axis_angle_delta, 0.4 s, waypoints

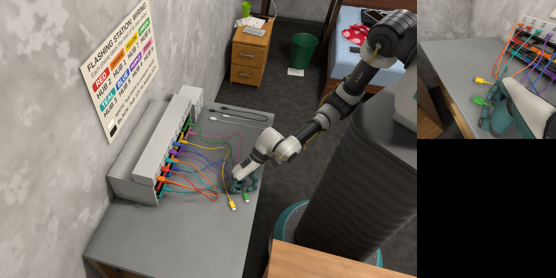R 406 -275 796, 16 33 -93, 90 -44 0, 10, tips 18 29 106, 18 65 108, 6 44 74, -10 40 67, -21 39 59. Base. Camera 863 90 1768, -40 -51 -76, -78 62 0

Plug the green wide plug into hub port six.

position: -0.1 0.0 -0.2; rotation: 0.64 0.76 -0.12 0.1; gripper: 0.5; thumb: 0.0 0.4 0.0; index: 0.0 -0.5 0.0; middle: 0.0 0.0 0.0; ring: 0.0 -0.1 0.0; little: 0.0 0.0 0.0
base: 0.0 0.0 0.0
